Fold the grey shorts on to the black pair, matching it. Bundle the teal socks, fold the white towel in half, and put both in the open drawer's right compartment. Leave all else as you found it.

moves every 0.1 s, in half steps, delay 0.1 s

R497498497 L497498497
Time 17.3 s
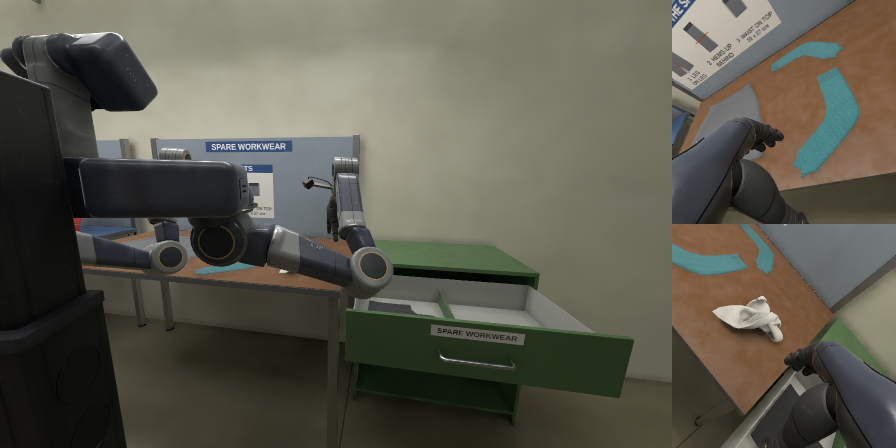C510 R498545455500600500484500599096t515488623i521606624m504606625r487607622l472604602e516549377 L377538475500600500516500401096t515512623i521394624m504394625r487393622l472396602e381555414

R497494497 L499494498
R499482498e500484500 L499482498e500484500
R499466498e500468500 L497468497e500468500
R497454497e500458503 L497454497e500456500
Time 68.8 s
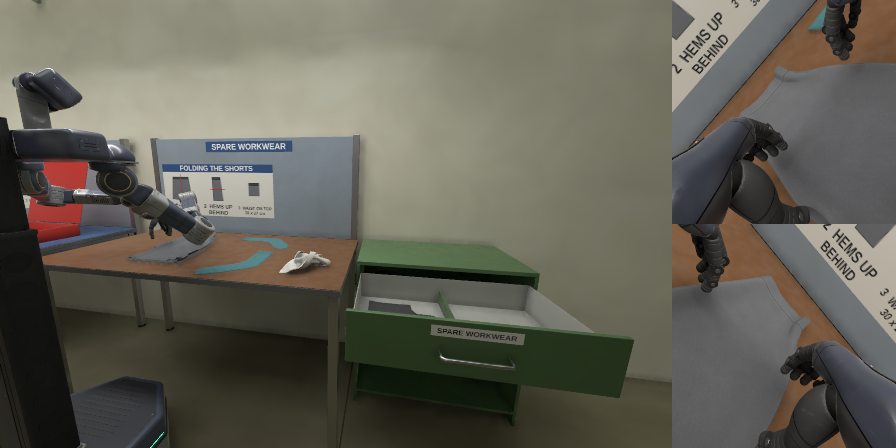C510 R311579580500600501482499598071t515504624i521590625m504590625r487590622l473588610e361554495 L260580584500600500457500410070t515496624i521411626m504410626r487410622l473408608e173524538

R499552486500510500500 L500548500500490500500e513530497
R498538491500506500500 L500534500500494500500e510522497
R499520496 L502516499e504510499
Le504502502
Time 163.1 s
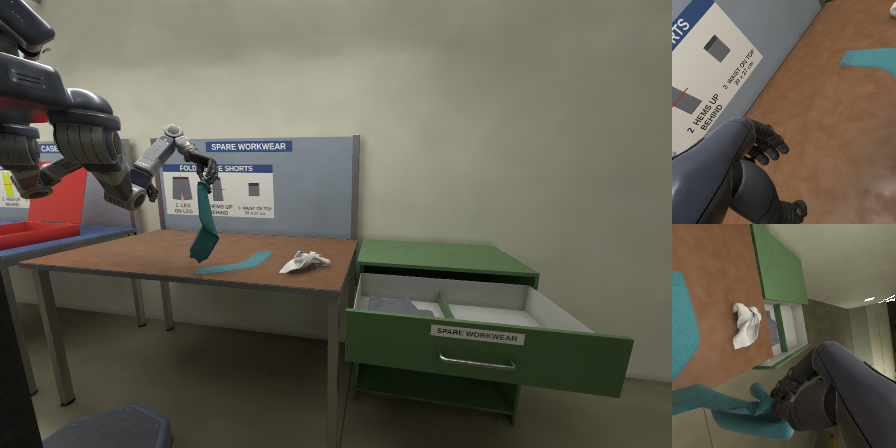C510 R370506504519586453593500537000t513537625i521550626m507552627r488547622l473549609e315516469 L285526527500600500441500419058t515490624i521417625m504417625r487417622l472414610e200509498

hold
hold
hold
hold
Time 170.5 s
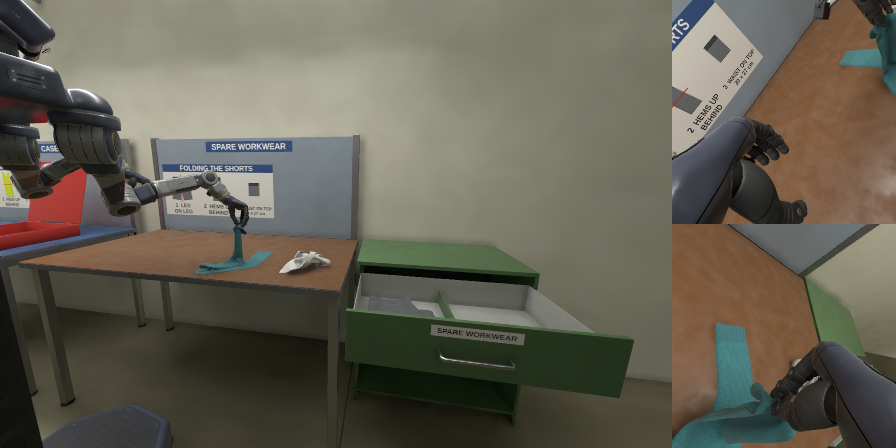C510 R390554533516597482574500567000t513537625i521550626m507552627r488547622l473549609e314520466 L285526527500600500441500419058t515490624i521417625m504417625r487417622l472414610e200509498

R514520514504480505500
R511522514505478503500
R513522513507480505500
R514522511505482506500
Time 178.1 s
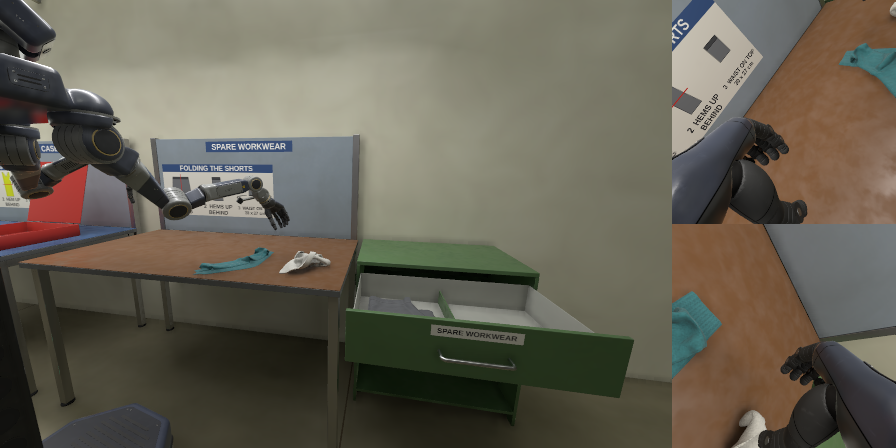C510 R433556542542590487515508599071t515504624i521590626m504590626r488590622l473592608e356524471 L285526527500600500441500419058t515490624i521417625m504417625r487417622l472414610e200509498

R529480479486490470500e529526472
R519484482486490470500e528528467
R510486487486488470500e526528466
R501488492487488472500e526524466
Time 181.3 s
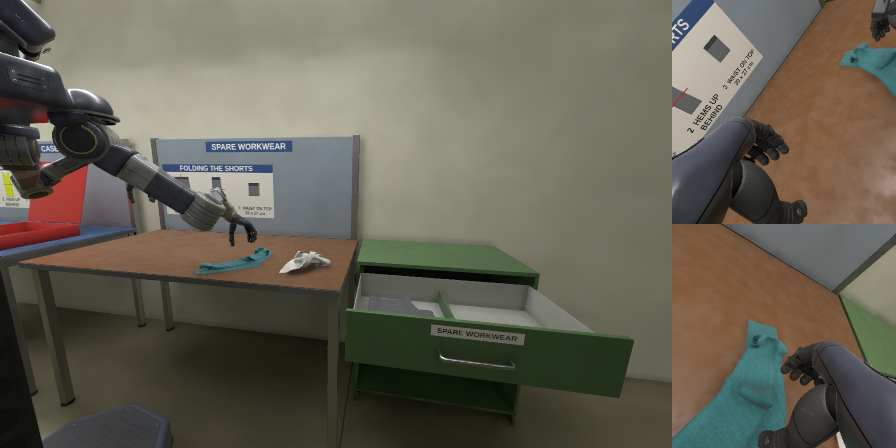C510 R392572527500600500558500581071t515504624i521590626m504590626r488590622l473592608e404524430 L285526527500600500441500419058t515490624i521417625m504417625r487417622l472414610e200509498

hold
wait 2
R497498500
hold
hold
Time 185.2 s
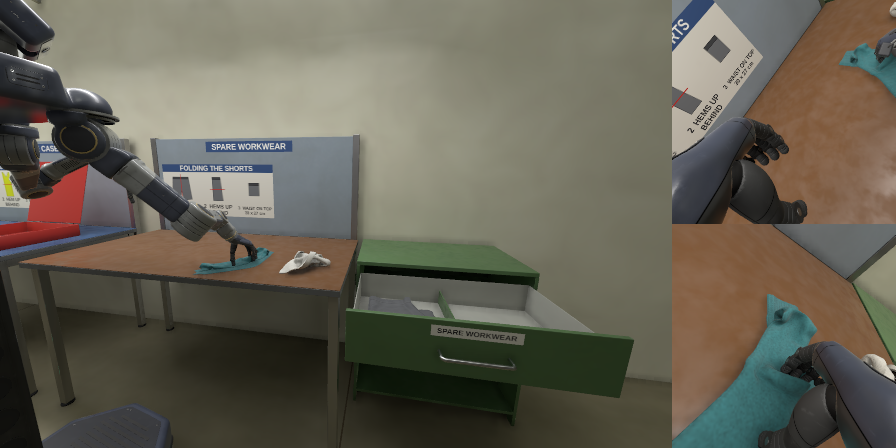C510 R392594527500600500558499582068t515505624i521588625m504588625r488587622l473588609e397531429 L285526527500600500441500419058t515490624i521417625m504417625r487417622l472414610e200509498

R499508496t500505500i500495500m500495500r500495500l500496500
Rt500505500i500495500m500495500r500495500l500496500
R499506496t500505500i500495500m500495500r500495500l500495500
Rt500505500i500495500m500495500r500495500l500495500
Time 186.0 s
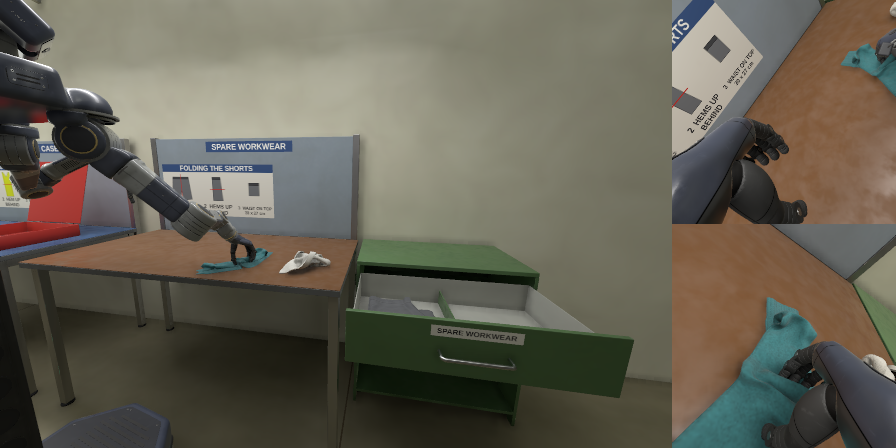C510 R392594527500600500558500582052t515512624i521579625m504578625r488576622l473577609e397531429 L285526527500600500441500419058t515490624i521417625m504417625r487417622l472414610e200509498

Rt500505500i500495500m500496500r500495500l500495500
Rt500505500i500495500m500496500r500495500l500495500
Rt501505500i500495500m500496500r500495500l500495500
R500506497t501505500i500495500m500496501r500495500l500495500
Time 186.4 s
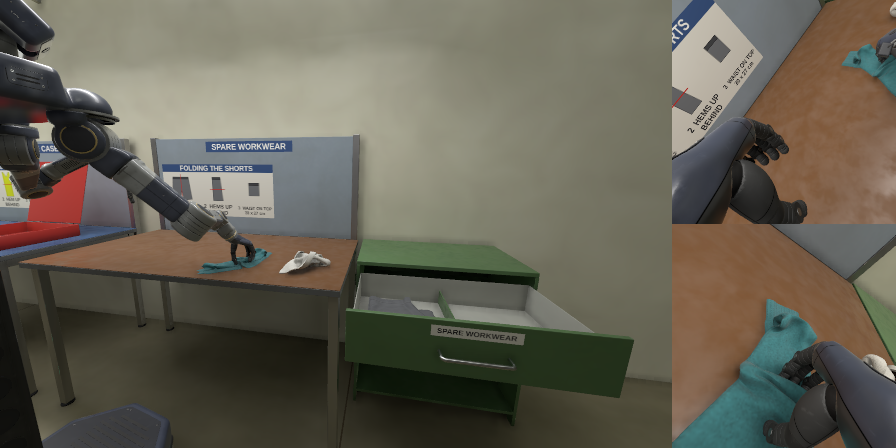C510 R392594527500600500558500582043t514516624i521574625m504573625r488569622l473570609e397531429 L285526527500600500441500419058t515490624i521417625m504417625r487417622l472414610e200509498

Rt501505500i500495500m500496501r500495500l500495500
Rt500505500i500495500m500496500r500495500l500495500
R499508496t500505500i500494500m500495500r500495500l500495500
Rt500506500i500494500m500495500r500494500l500495500
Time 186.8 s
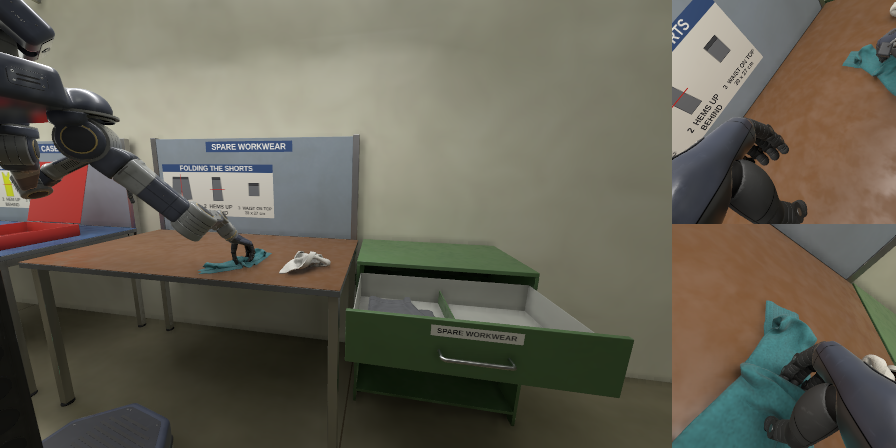C510 R392594527500600500558500582033t515520624i521568626m504568625r488562622l472563609e397531430 L285526527500600500441500419058t515490624i521417625m504417625r487417622l472414610e200509498

Rt500506500i500494500m500496500r500494500l500495500
Rt500506500i500494500m500496500r500494500l500495500
Rt500506500i500494500m500496501r500494500l500495500
R501506494t500507500i500494500m500496501r500494500l500495500
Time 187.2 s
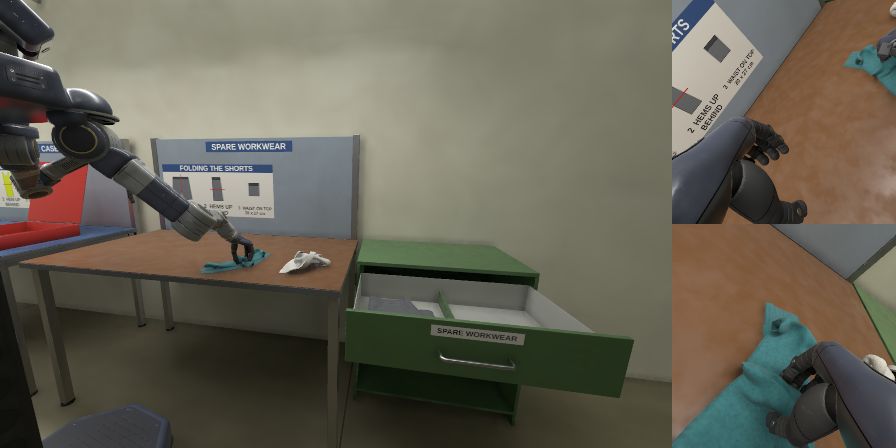C510 R392594527500600500558500582022t515525625i521562626m504562625r488555622l472557609e397531430 L285526527500600500441500419058t515490624i521417625m504417625r487417622l472414610e200509498

Rt500507500i500493500m500495500r500494499l500494500
R499508496t500507500i500493500m500494500r500494499l500494500
Rt500508500i500492499m500495500
Rt501509499i500491498m500495500
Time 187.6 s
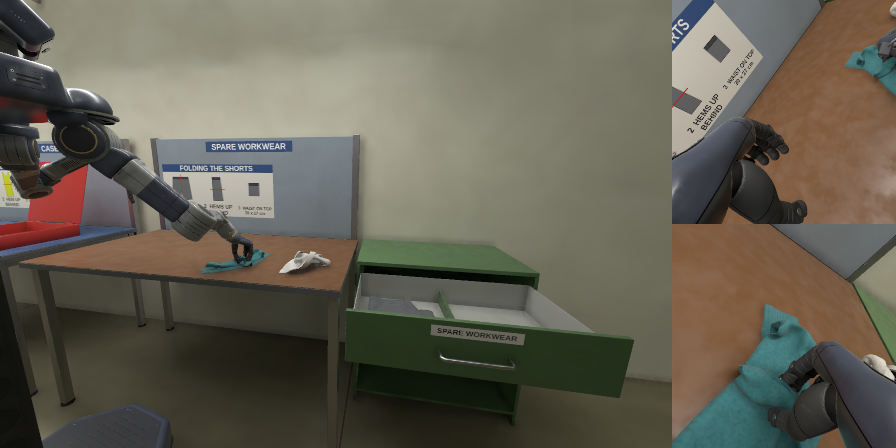C510 R392594527500600500558500582012t514529625i521556627m504557625r488549622l472551610e397531429 L285526527500600500441500419058t515490624i521417625m504417625r487417622l472414610e200509498

Rt501504499i500492498m500494500
R500508497i500496499m500494500
Rm500493499
Rt502517496i499492497m500497498
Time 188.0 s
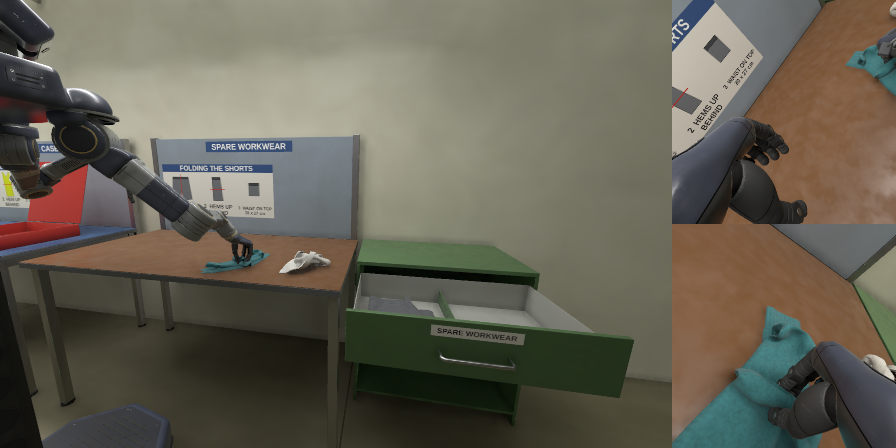C510 R392594528500600500558500582008t514529626i521552626m504551626r488547621l472549609e397531430 L285526527500600500441500419058t515490624i521417625m504417625r487417622l472414610e200509498

Rt503531490i498485494m500495496
Rt505543481i498478490m501491494
R501506494t506543479i498477489m501489494
Rt506543479i499476489
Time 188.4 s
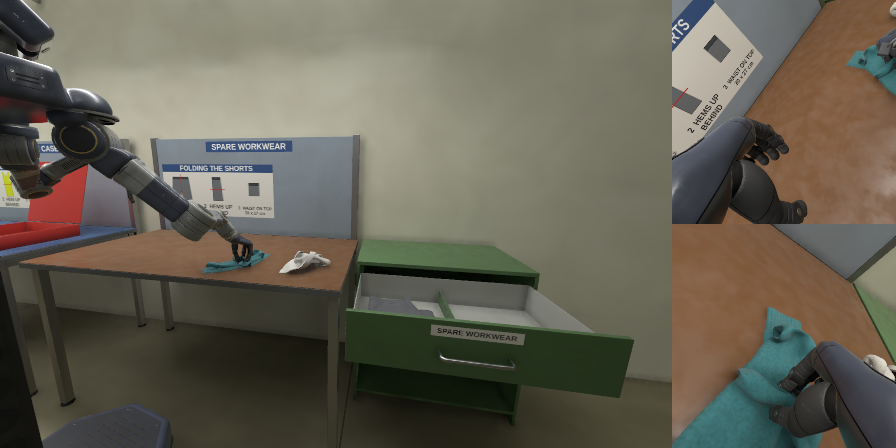C510 R392594527500600500558500582005t514532625i520551626m504552626r488547621l472549609e397531429 L285526527500600500441500419058t515490624i521417625m504417625r487417622l472414610e200509498

hold
R500508497t506543479m501488494
Ri497476488
Rm501487493
hold
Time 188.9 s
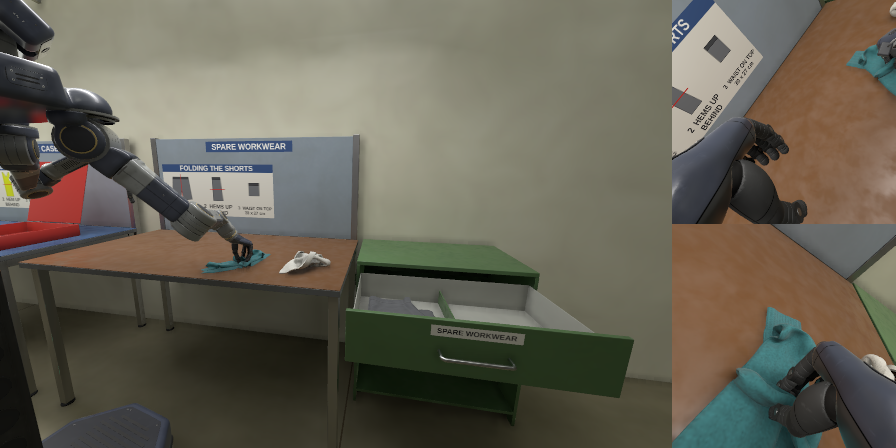C510 R392594527500600500558500582005t514532625i522551626m505552626r487547621l472549609e397531430 L285526527500600500441500419058t515490624i521417625m504417625r487417622l472414610e200509498

R500506497
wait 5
R499508496
hold
hold
hold
hold
R499506498
hold
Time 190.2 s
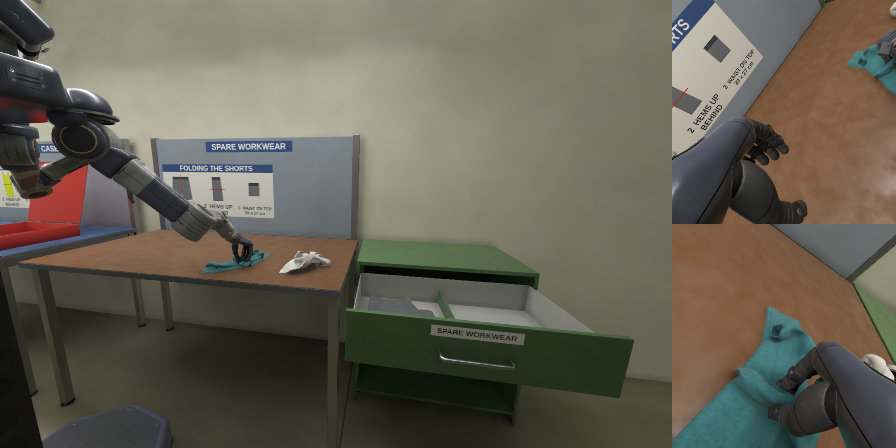C510 R392594527500600500558500582005t515532625i522551626m508552626r487547621l472549609e397531429 L285526527500600500441500419058t515490624i521417625m504417625r487417622l472414610e200509498

hold
R499508496
hold
hold
R500506497
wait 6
R497498497
R497486497
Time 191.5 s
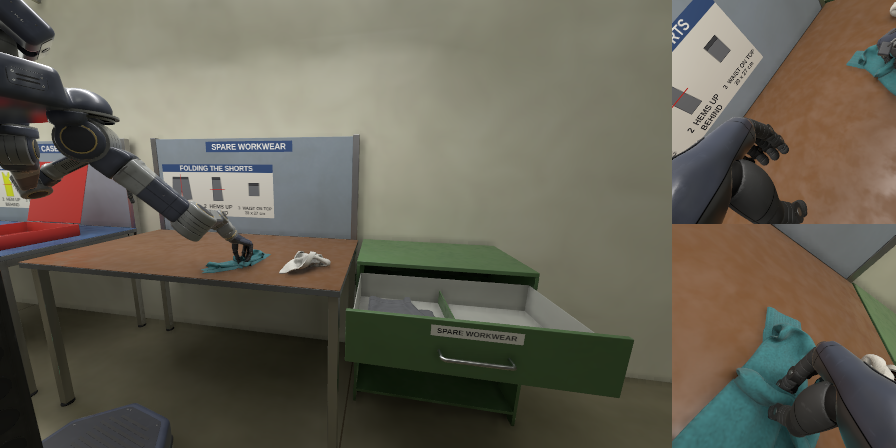C510 R392594527500600500558500582005t515532625i522551626m508552626r487547621l472549609e397531429 L285526527500600500441500419058t515490624i521417625m504417625r487417622l472414610e200509498

R500472497
R500460497
R499458498
R497458500
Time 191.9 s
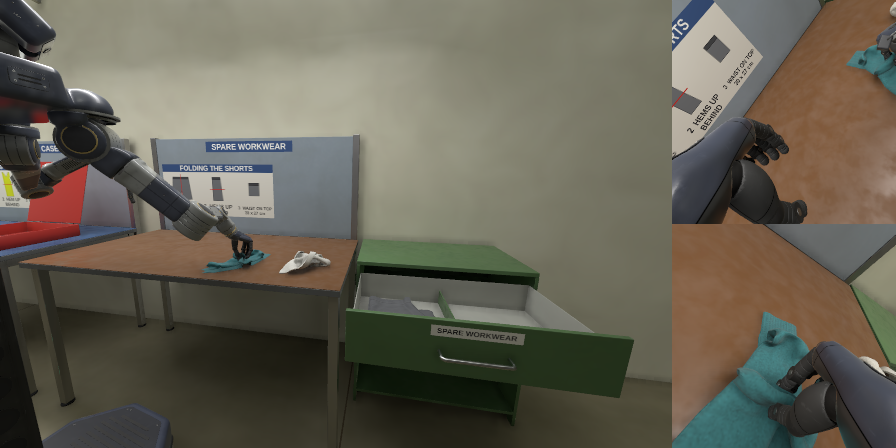C510 R392588527500600500558500582005t515532625i522551626m508552626r487547621l472549609e398530429 L285526527500600500441500419058t515490624i521417625m504417625r487417622l472414610e200509498

R499458498e513482507
R500460500
R498460501
R497458500
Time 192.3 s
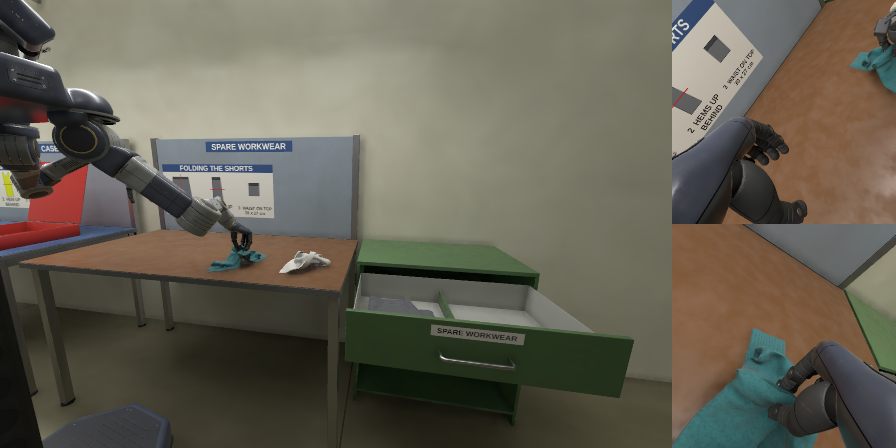C510 R392579527500600500558500581005t515532625i522551626m508552626r487547621l472549609e401527430 L285526527500600500441500419058t515490624i521417625m504417625r487417622l472414610e200509498

R497458500
R496458501502498499500
R495456504503498497500e512482508
R497454505503498497500e513480510
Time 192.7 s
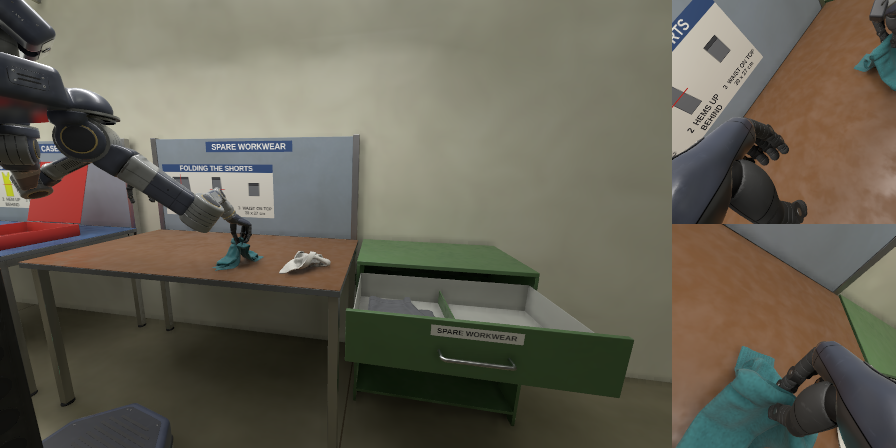C510 R391570528501600501557499582005t515532625i522551626m508552626r487547621l472549609e403524431 L285526527500600500441500419058t515490624i521417625m504417625r487417622l472414610e200509498

R495452507503496497500e510482512
R494452508503496497500e508482516
R493452511504498499500e507480518
R494456512504498499500m497487493
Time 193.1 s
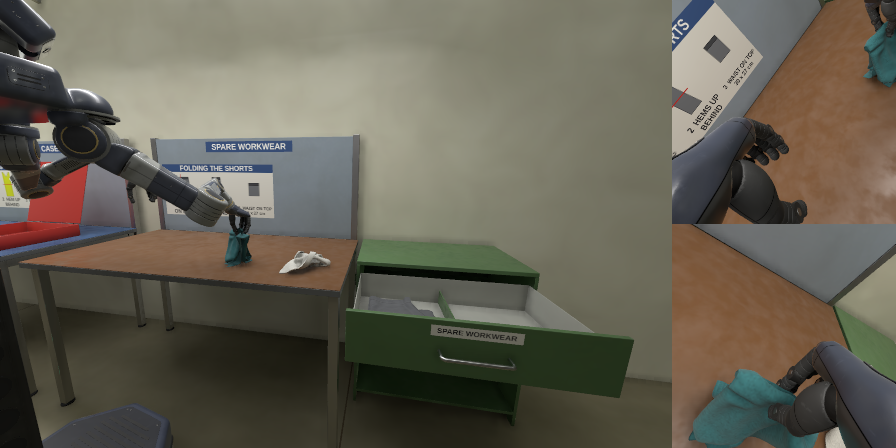C510 R390559530502600503556496583005t515532625i522551626m508552626r487547621l472549609e405520434 L285526527500600500441500419058t515490624i521417625m504417625r487417622l472414610e200509498

R493460513503498497500
R490466513503498497500
R491472515503498497500
R490478516503498497500
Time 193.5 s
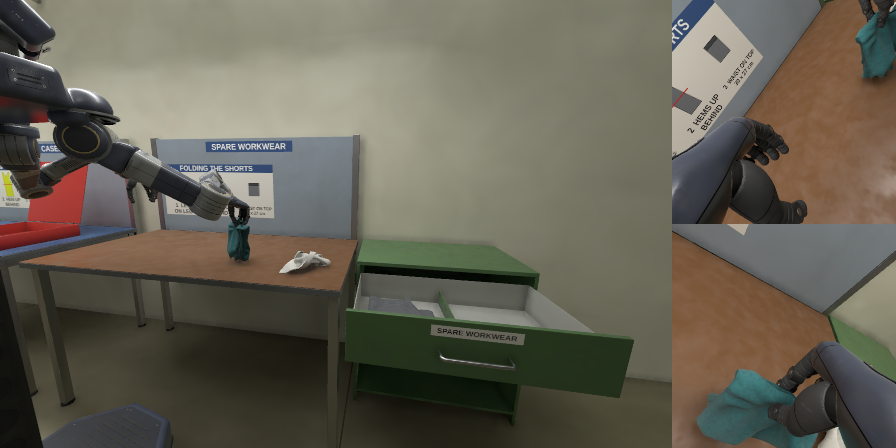C510 R388551534504600506554493584004t516532625i522551626m509552626r487547621l472549609e405517438 L285526527500600500441500419058t515490624i521417625m504417625r487417622l472414610e200509498

R490486516506496498500
R488492517506496498500
R487494519507496497500
R484494521507496497500
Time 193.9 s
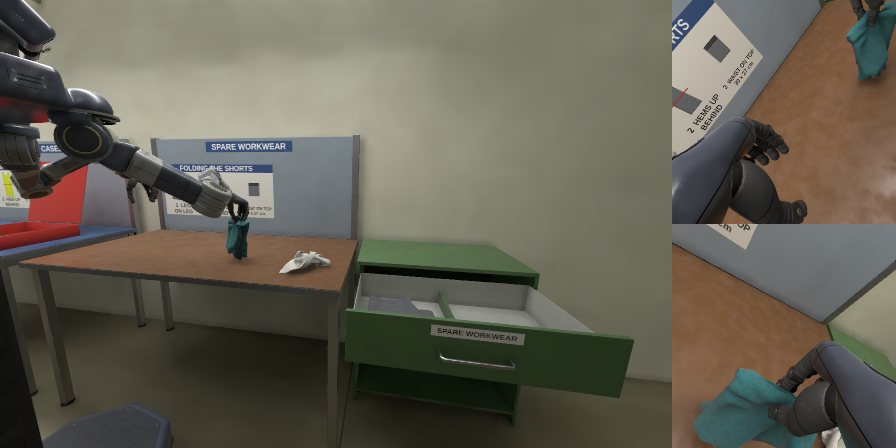C510 R386548538506599509552489585004t516532625i522552626m509552626r487547621l472549609e404516441 L285526527500600500441500419058t515490624i521417625m504417625r487417622l472414610e200509498

R481494524507496497500e495492522
R479494528507496497500
R478496530506494495500
R477494532506494495500
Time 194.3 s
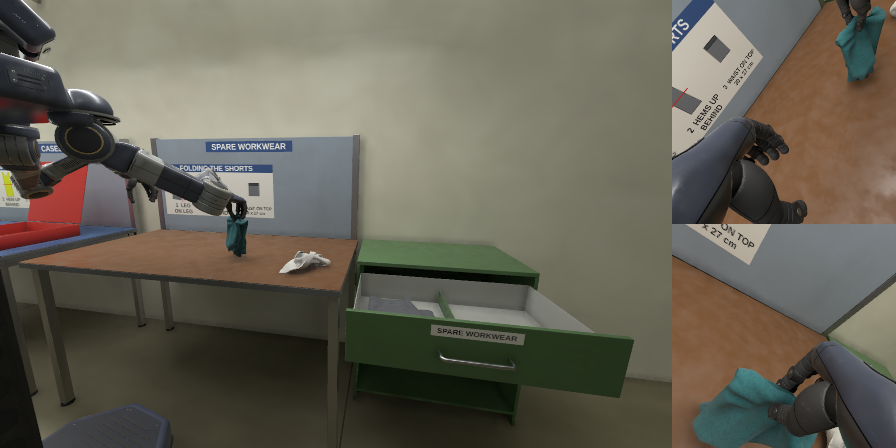C510 R382548545508599515549483586004t516533625i522552626m509552626r487547621l472549609e403515446 L285526527500600500441500419058t515490624i521417625m504417625r487417622l472414610e200509498

R475494533507496497500
R472496536507496497500
R471498537507496497500
R472498536506496498500
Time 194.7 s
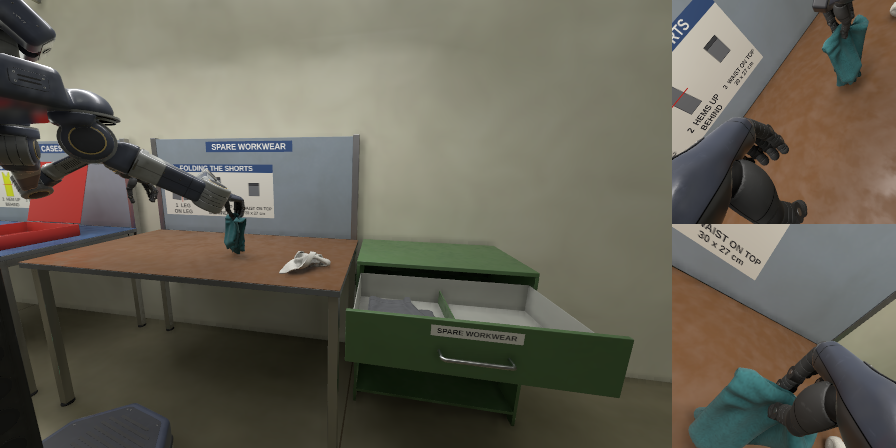C510 R376547553510598520545478586004t516533625i522552626m509552626r487547621l472549609e398514453 L285526527500600500441500419058t515490624i521417625m504417625r487417622l472414610e200509498

R477498529506496498500e485490525
R485498520
R494498508
hold
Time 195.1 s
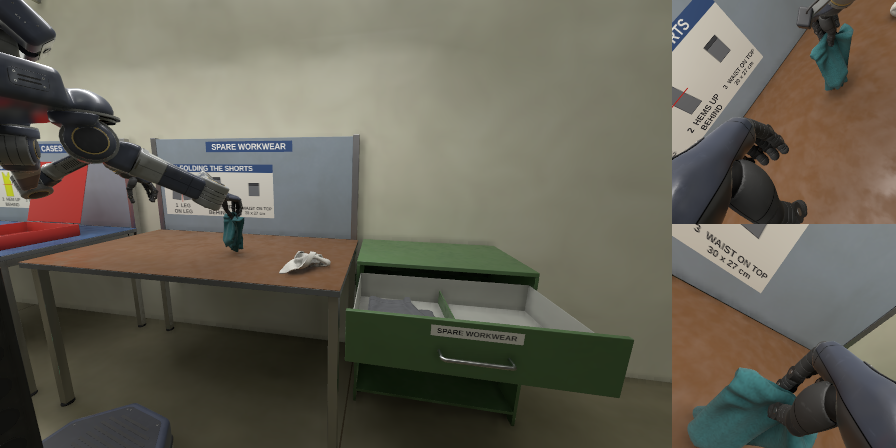C510 R372547559511597522543475587004t516533625i522552626m509552626r488547621l472549609e396513457 L285526527500600500441500419058t515490624i521417625m504417625r487417622l472414610e200509498

hold
R500498497
hold
hold
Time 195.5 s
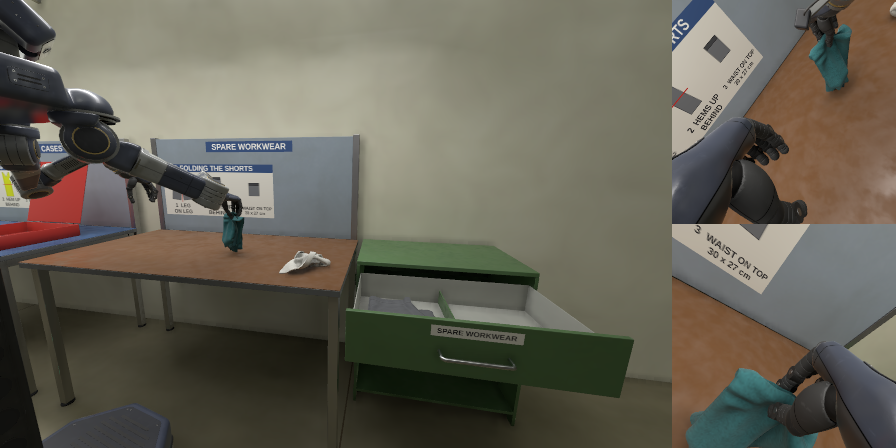C510 R372547559511597523543475587004t516533625i522552626m509553626r488547621l472549609e396513457 L285526527500600500441500419058t515490624i521417625m504417625r487417622l472414610e200509498

hold
hold
hold
hold
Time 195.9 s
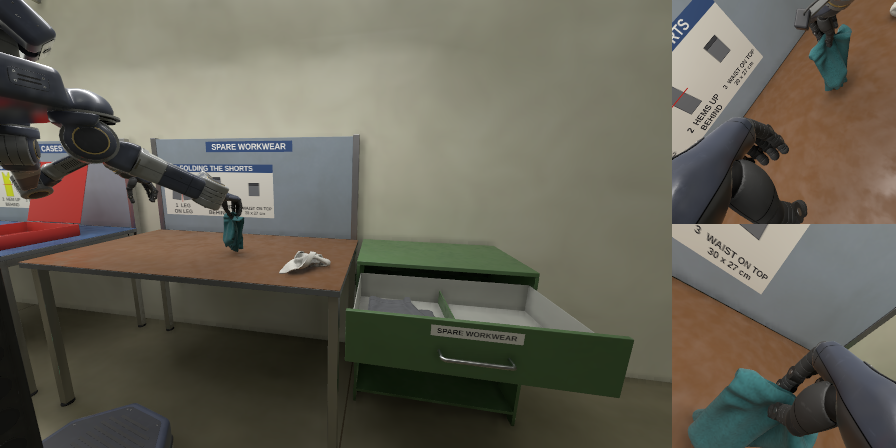C510 R372547559511597523543475587004t516533625i522552626m509553626r488547621l472549609e396513457 L285526527500600500441500419058t515490624i521417625m504417625r487417622l472414610e200509498

hold
hold
hold
hold
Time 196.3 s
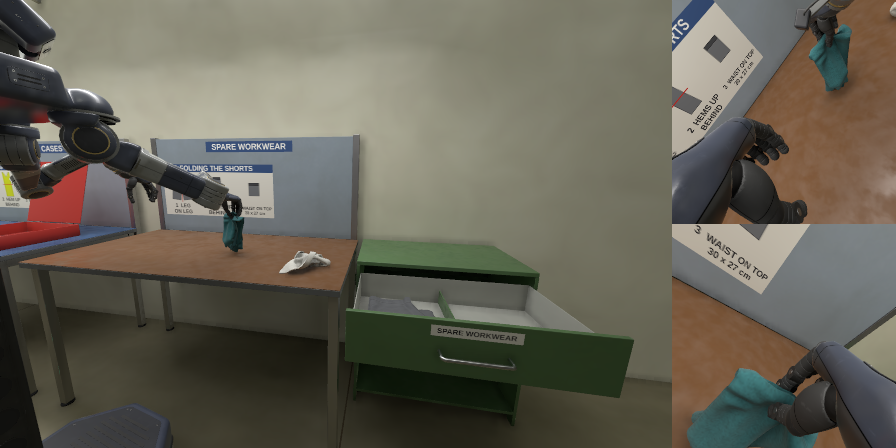C510 R372547559511597523543475587004t516533625i522552626m509553626r488547621l472549609e396513457 L285526527500600500441500419058t515490624i521417625m504417625r487417622l472414610e200509498

hold
hold
hold
hold
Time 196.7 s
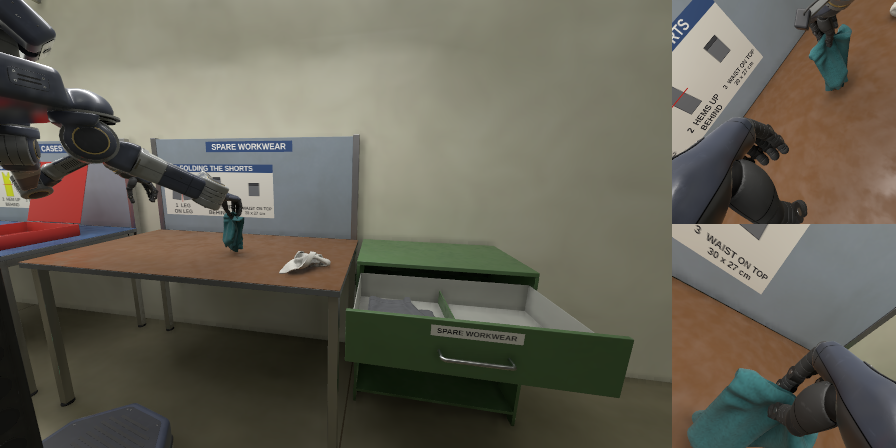C510 R372547559511597523543475587004t516533625i522552626m509553626r488547621l472549609e396513457 L285526527500600500441500419058t515490624i521417625m504417625r487417622l472414610e200509498

R498504494502500499500
R497510490503500497500
R497516487
R495522484504498499500
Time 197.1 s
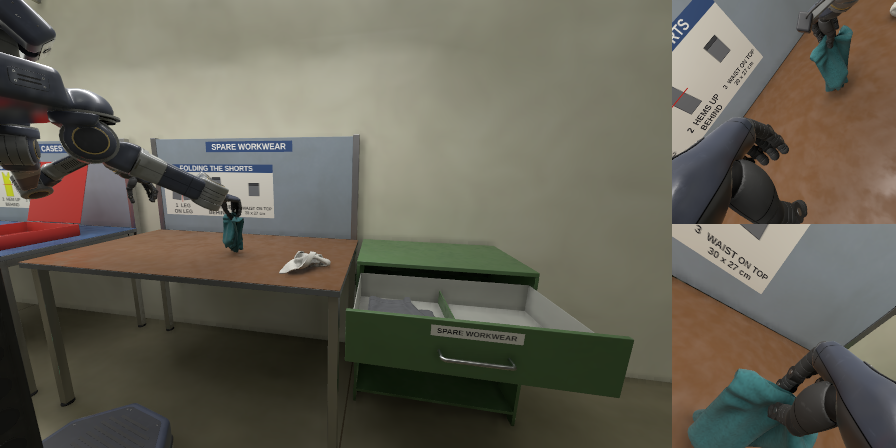C510 R371548558512596524543473586004t516533625i522552626m509553626r488547621l472549609e396515456 L285526527500600500441500419058t515490624i521417625m504417625r487417622l472414610e200509498

R493524482506498498500
R493522482
R493520482503500497500
R490518482505500496500
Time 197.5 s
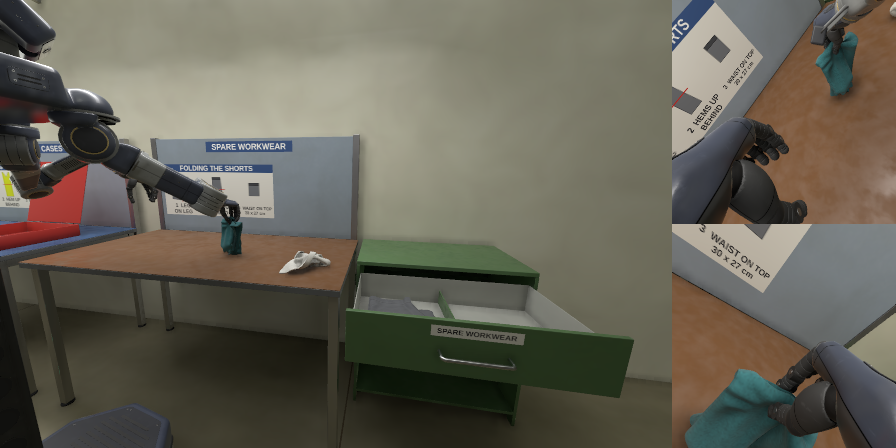C510 R370554555513596526542470586004t516533625i522552626m509553627r488547621l472549609e396519452 L285526527500600500441500419058t515490624i521417625m504417625r487417622l472414610e200509498

R489518480
R491518479504500499500e501512486
R492516478504500499500
R491516476504500499500
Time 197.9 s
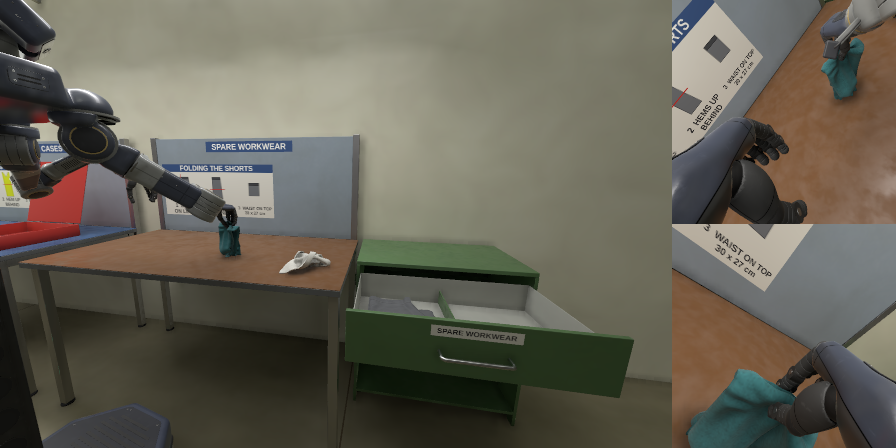C510 R368557552515595529542467585004t516533625i522552626m509553627r488547621l472549609e395522449 L285526527500600500441500419058t515490624i521417625m504417625r487417622l472414610e200509498

R490514478506500498500
R488514476
R490514475503500497500
R490516475503500497500
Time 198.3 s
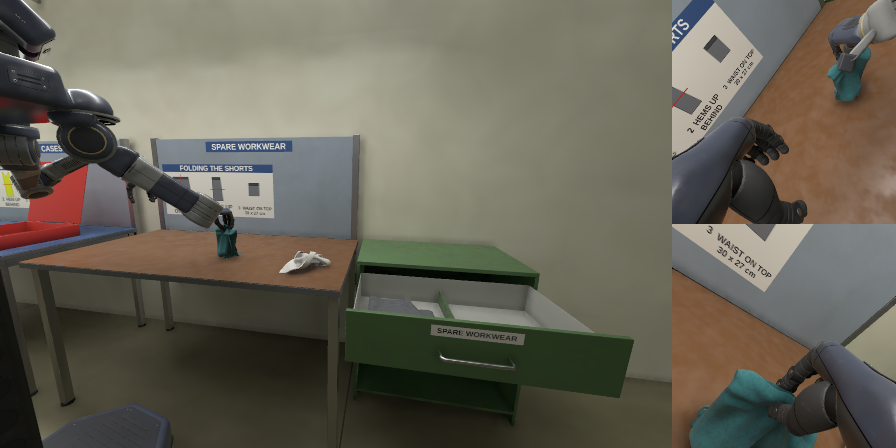C510 R366561547516593532541464584004t516533625i522552626m509553627r488547621l472549609e395526445 L285526527500600500441500419058t515490624i521417625m504417625r487417622l472414610e200509498

R491514476503500497500
R491514476506500498500
R490516478e499512483
R488516476503500497500e499508486
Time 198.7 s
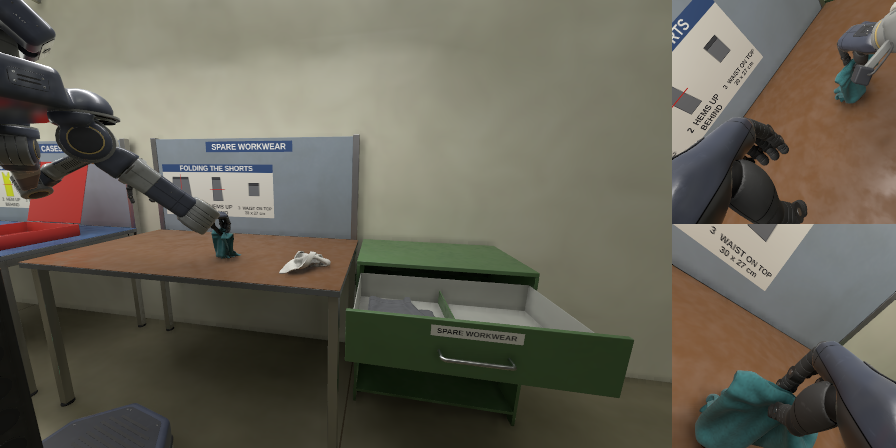C510 R363565542517592536541460582004t516533625i522552626m509553627r487547621l472549609e394530439 L285526527500600500441500419058t515490624i521417625m504417625r487417622l472414610e200509498

R491516476503500497500
R491518479504500499500
R491518479503500497500
R491518479503500497500
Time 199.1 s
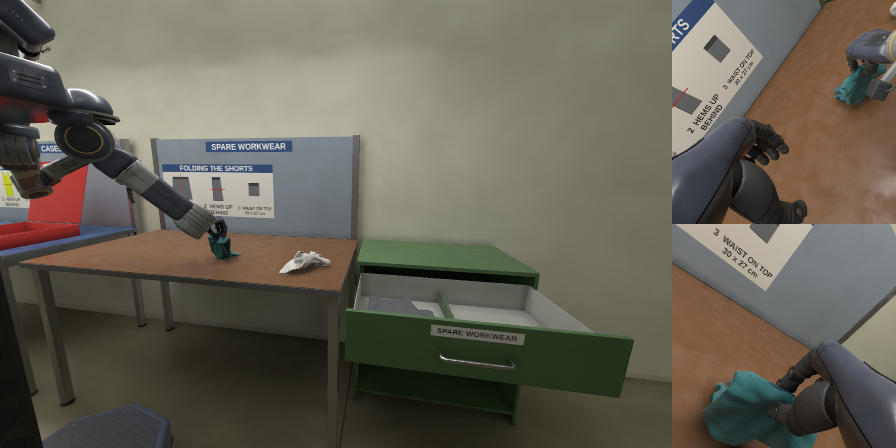C510 R362568538519591538540458581004t516533625i522552626m509553627r487547621l472549609e393532436 L285526527500600500441500419058t515490624i521417625m504417625r487417622l472414610e200509498

R491520479504500499500
R491520479506500498500
R491518479
R492518481503500497500
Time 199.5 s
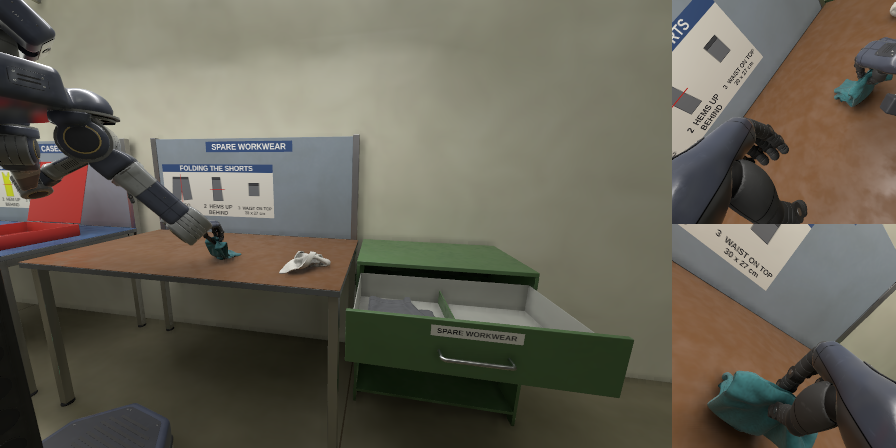C510 R359573533520589541540455580004t516533625i522552626m509553627r488547621l472549609e391536431 L285526527500600500441500419058t515490624i521417625m504417625r487417622l472414610e200509498

R492520481503498497500
R492520481504500499500
R492520481504500499500e497506490
R492520481503500497500
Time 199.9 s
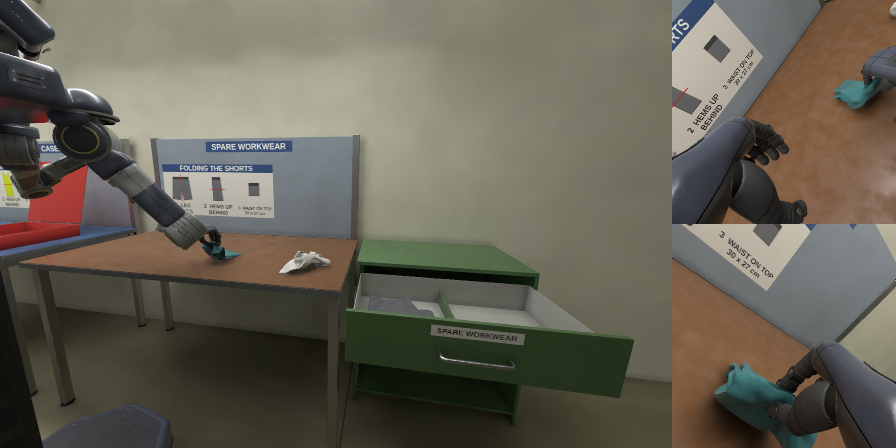C510 R358577530521588543539452579004t516533625i522552626m509553627r487547621l472549609e389538428 L285526527500600500441500419058t515490624i521417625m504417625r487417622l472414610e200509498

R494520479505500496500
R491520479
R491518479504500499500
R492518481506500498500
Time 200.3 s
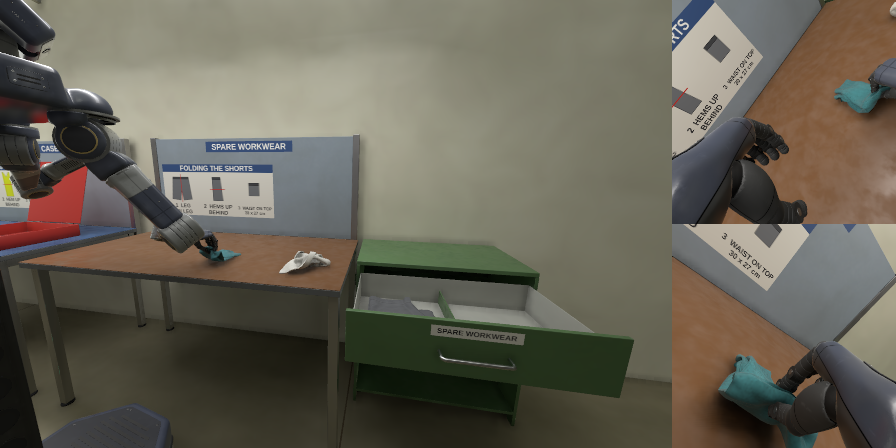C510 R356582526523586545538449577004t516533625i522552626m509553627r487547621l472549609e388540425 L285526527500600500441500419058t515490624i521417625m504417625r487417622l472414610e200509498

R492520481507500497500
R492520481506500498500
R491520479505500496500
R492520481505500496500
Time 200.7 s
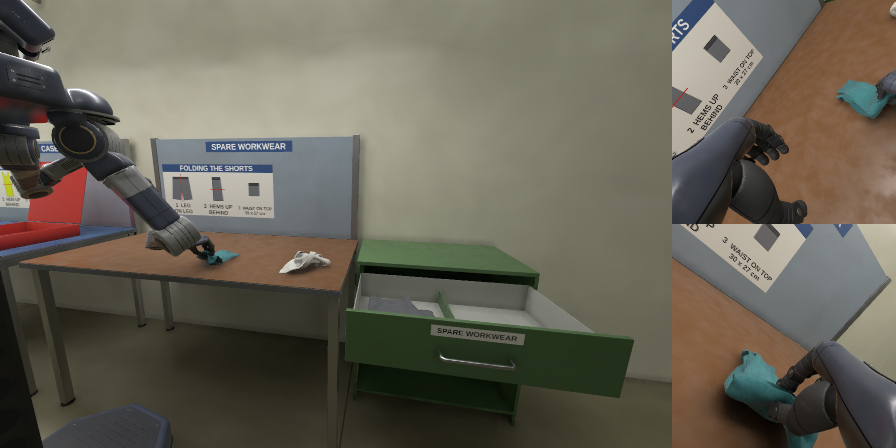C510 R354587522524583549537445575004t516533625i522552626m509553627r487547621l472549609e387541423 L285526527500600500441500419058t515490624i521417625m504417625r487417622l472414610e200509498

R493516485504500499500
R496510488
R498504494502500499500
hold
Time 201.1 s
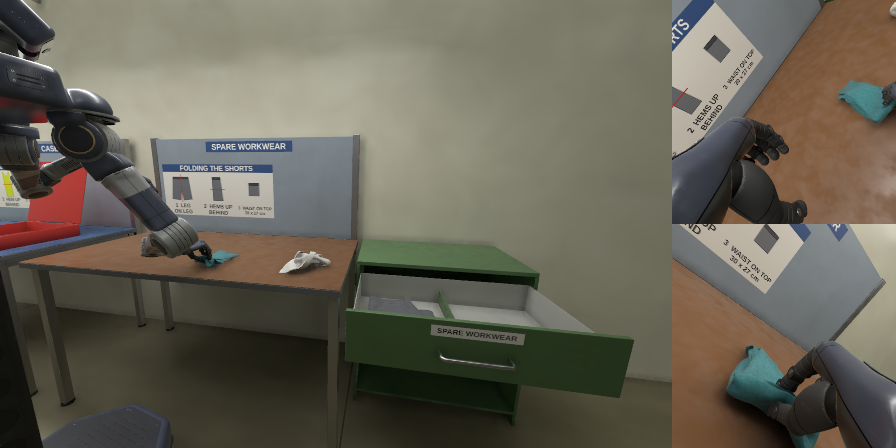C510 R352590519525582551536443573004t516533625i522552626m509553627r487547621l472549609e386542422 L285526527500600500441500419058t515490624i521417625m504417625r487417622l472414610e200509498

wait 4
Ri497477489
R499498496t503534485i497482492m496491495r499506502l498505501
Rt500505498i500509501m495511500r498525504l495523503
R499496496498500501500t499471501i500533501m498534500r497543502l499542499
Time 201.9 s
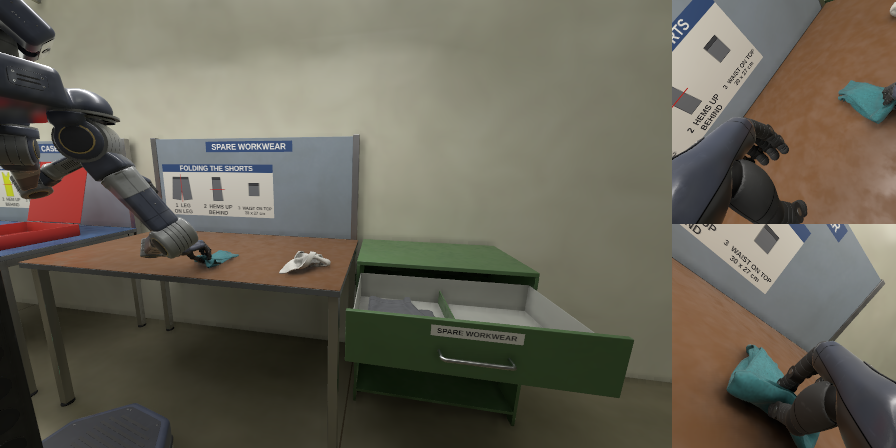C510 R352590519526582552536442573005t516534625i523554627m507555627r487551623l471552610e386542422 L285526527500600500441500419058t515490624i521417625m504417625r487417622l472414610e200509498

R498494494497500503500t499460500i499538500m498541499r501537499l501537497
R499494493497500503500t500460498i498532498m499532498l504524494
R499494493497500503500t500482498i498518497r502512497l503512495
R497496493494500502500t500490498i499508498r501508498
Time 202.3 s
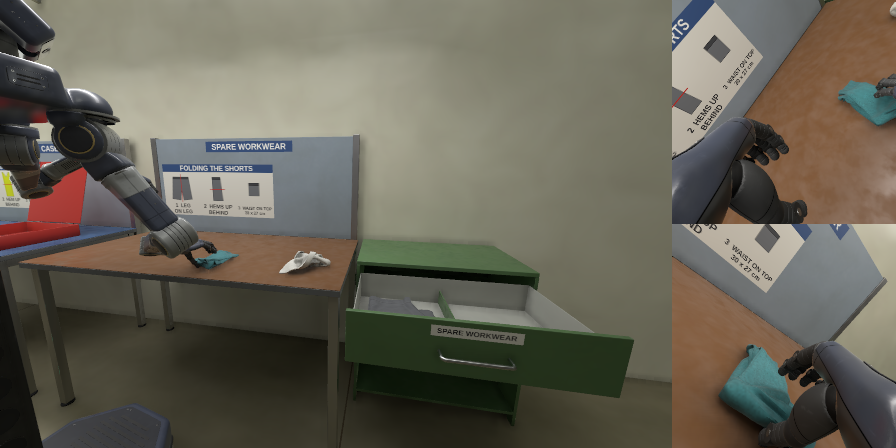C510 R352588518524583550537444574080t515500625i522593627m504596626r487592623l471593608e387542421 L285526527500600500441500419058t515490624i521417625m504417625r487417622l472414610e200509498

R497498493494500502500t500494498
R498496491494500502500
R497494490494500502500t500497499
R497492490493500503500t500501500
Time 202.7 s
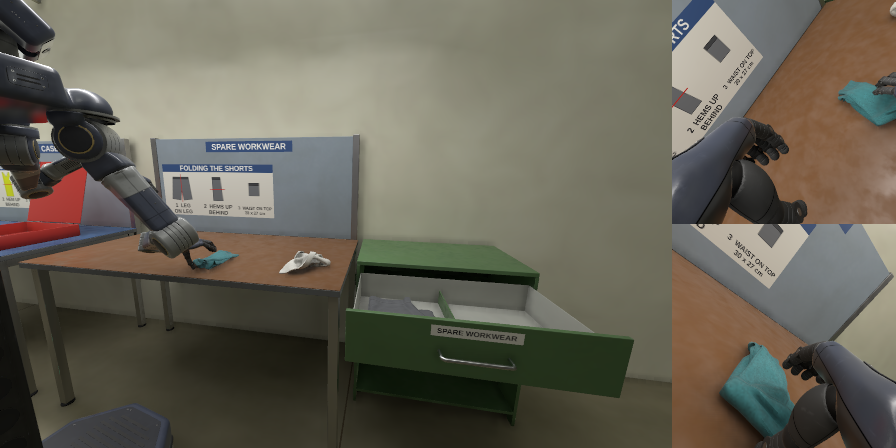C510 R351588517523586546538448577091t515493624i521599625m504599626r488599622l472597606e387541421 L285526527500600500441500419058t515490624i521417625m504417625r487417622l472414610e200509498

R497490490491500505500t500502501
R497488490491500505500t500503501
R496488488489500506500
R496482488485502507500
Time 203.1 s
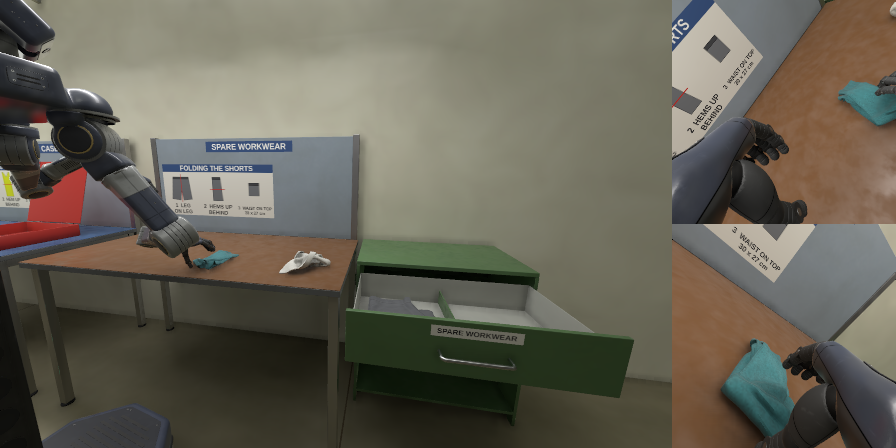C510 R350586515520590540540456580089t515494624i521599625m504599626r488599621l472597606e388541420 L285526527500600500441500419058t515490624i521417625m504417625r487417622l472414610e200509498

R497476490484502508500
R498468494484500508500
R503460500482500510500
R509456514478500510500e503492529
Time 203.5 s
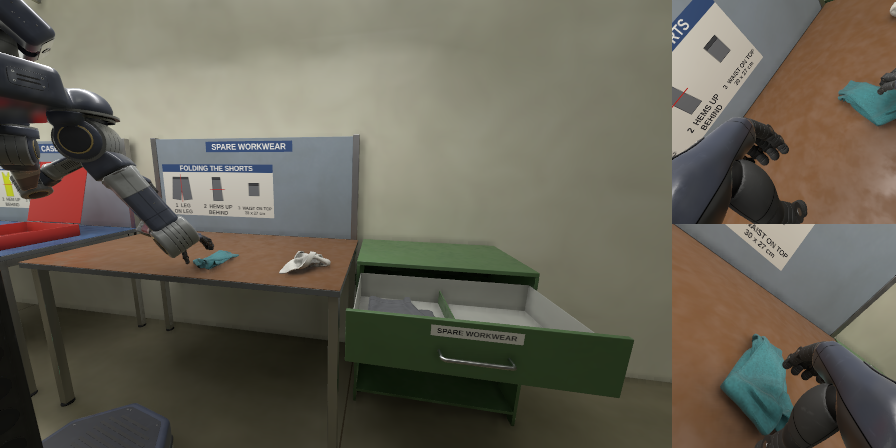C510 R349580513514595528543469585089t515495624i521599625m504599626r488599621l472597606e388541421 L285526527500600500441500419058t515490624i521417625m504417625r487417622l472414610e200509498

R516456529476498512500e505486547
R521464545478498510500e508480558
R528474557480500511500e509474565
R529484561485500510500e509470562
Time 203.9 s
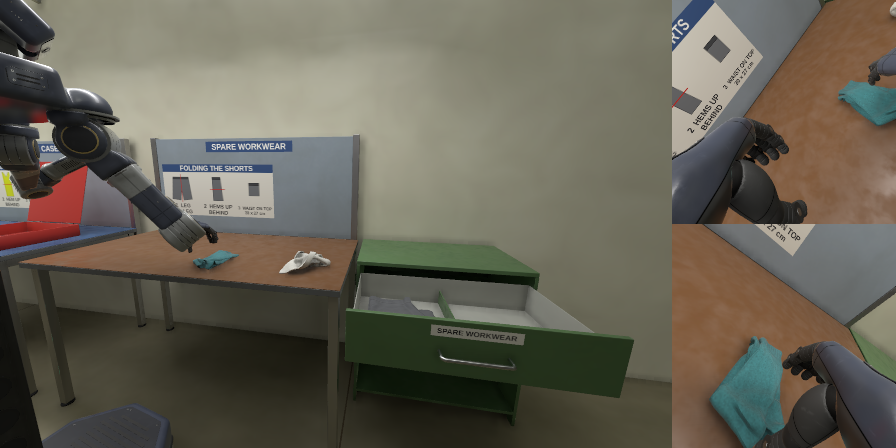C510 R353572520506599511544488589089t515495624i521599625m504599626r488599621l472597606e390536433 L285526527500600500441500419058t515490624i521417625m504417625r487417622l472414610e200509498

R530494558488500507500e509470555
R526500548491500505500e504474543
R519502536494500502500e501480530
R510502518497502503500e500490516
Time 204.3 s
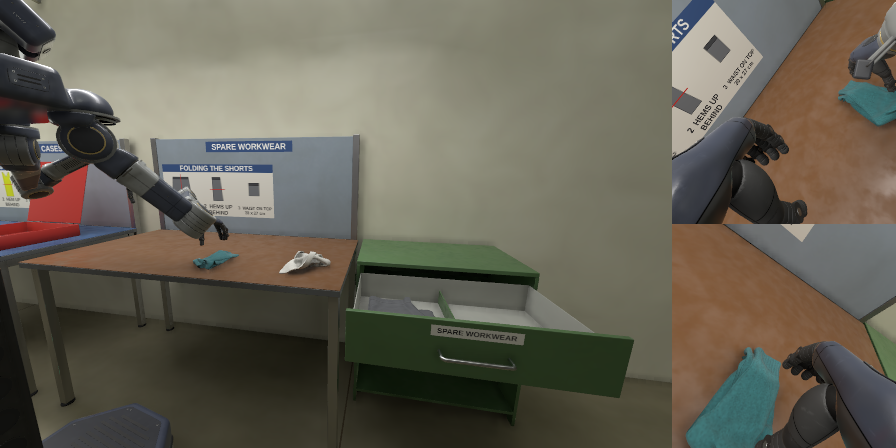C510 R359571532501600501544499590089t515495624i521599625m504599626r488599621l472597606e391531443 L285526527500600500441500419058t515490624i521417625m504417625r487417622l472414610e200509498

hold
hold
R502498496
hold
